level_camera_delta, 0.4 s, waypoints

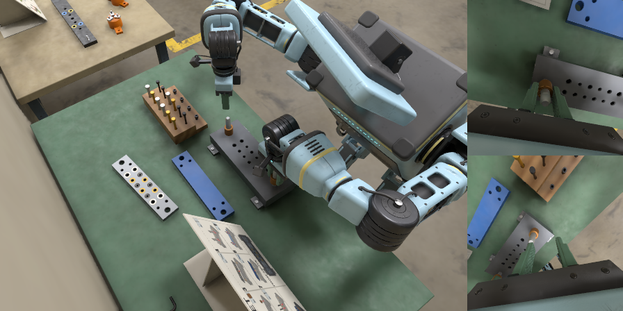R -47 857 796, 0 100 0, 4 0 100, 42. L 93 934 565, 0 100 1, -60 -1 80, 27. Base. Camera 1028, -2 82 57, 100 3 0

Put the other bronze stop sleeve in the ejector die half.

R500500500500500500500 L500514500499499500473
